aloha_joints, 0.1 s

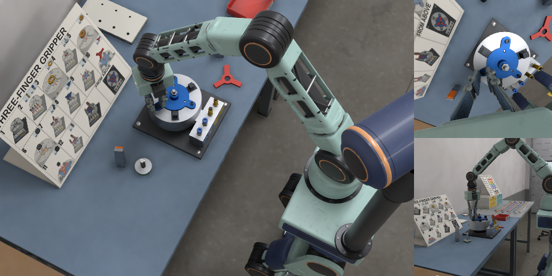R joints 10 38 13 97 -11 46 48, 549 -4 128, 0 0 -100, -64 -77 0, 17. Torso joints 409. Base. Camera 49 682 1849, 17 -35 -92, -89 -47 1
[0.179, 0.665, 0.232, 1.694, -0.201, 0.807, 0.844, 0.12, 0.409, 0.000, 0.000, 0.000]

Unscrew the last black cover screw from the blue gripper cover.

[0.085, 0.659, 0.107, 1.695, -0.094, 0.795, 1.236, 0.12, 0.409, 0.000, 0.000, 0.000]
